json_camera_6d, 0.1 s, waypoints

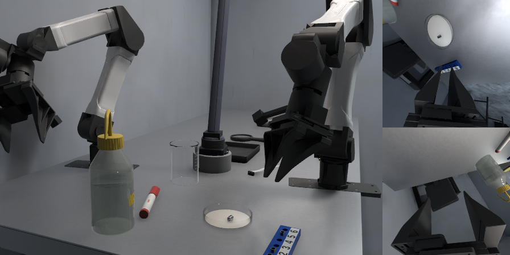R -349 31 776, 18 78 -59, 96 -26 -5, 75. L 144 81 651, -32 92 -22, 90 37 23, 20. Camera 285, 0 -98 -18
{"right": {"position": [-0.349, 0.031, 0.776], "rotation": [0.199, 0.562, 0.803, 0.963, -0.263, -0.054], "gripper": 0.075}, "left": {"position": [0.144, 0.081, 0.651], "rotation": [-0.290, 0.128, 0.948, 0.901, 0.371, 0.226], "gripper": 0.020}}

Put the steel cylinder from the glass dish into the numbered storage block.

{"right": {"position": [-0.349, 0.031, 0.776], "rotation": [0.199, 0.562, 0.803, 0.963, -0.263, -0.054], "gripper": 0.075}, "left": {"position": [0.120, 0.092, 0.658], "rotation": [0.014, 0.207, 0.978, 0.951, 0.299, -0.077], "gripper": 0.020}}
